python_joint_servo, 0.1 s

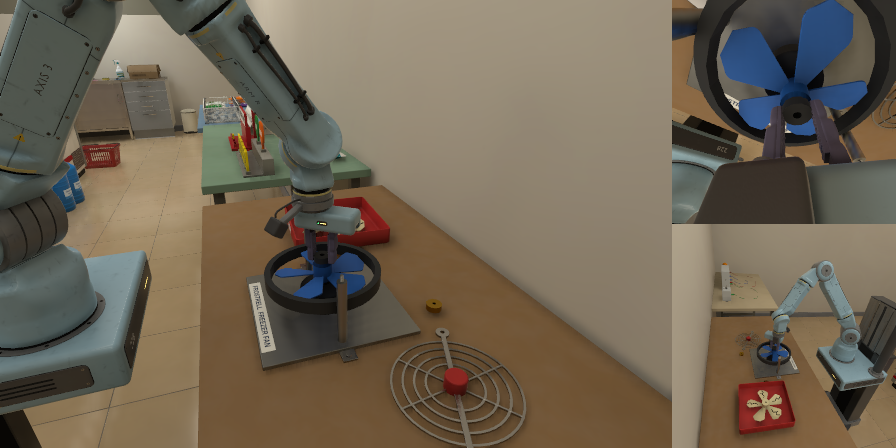R joints 32 33 34 117 -42 44 -40, 499 -49 107, 0 0 -100, 77 -63 0, 27. Torso joints 522. Base. Camera 356 -621 429, 28 87 -41, 95 -31 -2
arm.servo_j([0.558, 0.583, 0.589, 2.051, -0.724, 0.763, -0.702])
arm.gripper.move(0.027)
torso.move(0.522)
base.move(0.000, 0.000, 0.000)

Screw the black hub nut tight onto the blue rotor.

arm.servo_j([0.459, 0.566, 0.467, 2.031, -0.599, 0.738, -0.283])
arm.gripper.move(0.018)
